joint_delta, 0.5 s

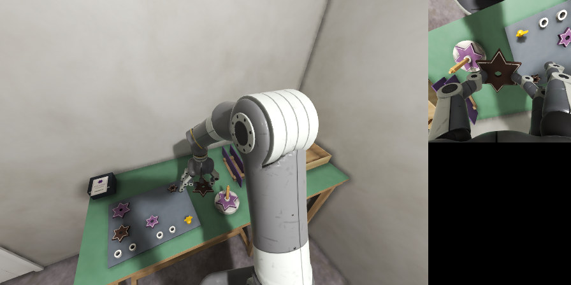R joints -8 20 8 113 -18 55 -80, 525 127 197, 0 0 -100, 11 99 0, 50, tips 0 -38 176, 30 99 175, 0 35 178, -30 99 175. Torso joints 774. Base. Camera 25 144 854, 77 -11 -63, -15 -99 0

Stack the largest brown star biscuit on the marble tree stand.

R629469497533504497228485t500514496i500500500m500477493r500500500 B500500500
